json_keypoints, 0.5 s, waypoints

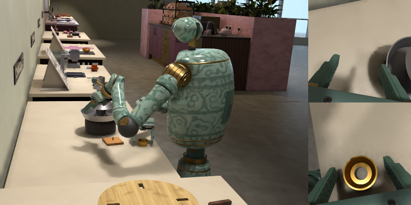R 244 143 29, -30 62 -72, 90 44 0, 83. L 502 245 187, 71 0 -71, 0 -100 0, 70. Base. Camera -492 1874 708, 36 -90 -24, -92 -38 5
{"right": {"points": [279.7, 68.5, 115.3, 197.4, 120.6, 28.4, 289.6, 165.7, 28.8]}, "left": {"points": [417.4, 244.5, 272.1, 502.1, 199.3, 187.0, 502.4, 289.7, 187.4]}, "base": [0.0, 0.0, 0.000]}

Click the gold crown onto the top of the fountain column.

{"right": {"points": [280.0, 68.6, 116.3, 216.2, 129.7, 29.4, 271.7, 156.8, 29.7]}, "left": {"points": [417.5, 244.5, 271.9, 502.1, 199.4, 186.9, 502.4, 289.7, 187.2]}}
